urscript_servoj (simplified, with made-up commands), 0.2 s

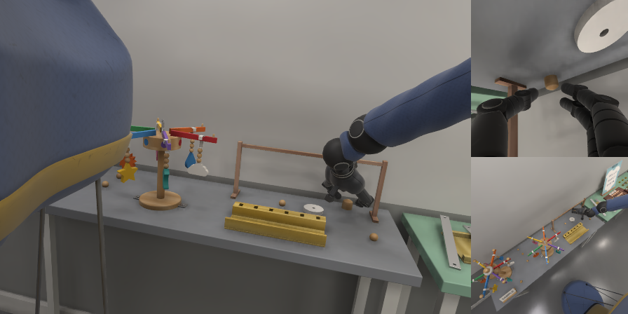R joints 72 67 -108 106 -12 -51 43, 826 -528 51, 73 -25 -64, 48 85 22, 40, tips 0 -32 176, 15 30 178, -15 31 178. Torso joints 779. Base. Camera -210 -390 404, 94 20 -26, 23 -97 9
servoj([1.2564, 1.1699, -1.8890, 1.8433, -0.2063, -0.8892, 0.7588])
rq_move(188)
set_thumb([0.000, -0.032, 0.176])
set_index([0.015, 0.030, 0.178])
set_middle([-0.015, 0.031, 0.178])
set_torso([0.779])
set_base([0.000, 0.000, 0.0000])

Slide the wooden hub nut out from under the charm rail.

servoj([1.2545, 1.1651, -1.8885, 1.8370, -0.2052, -0.8893, 0.7582])
set_index([0.015, 0.030, 0.177])
set_base([0.000, 0.000, 0.0005])
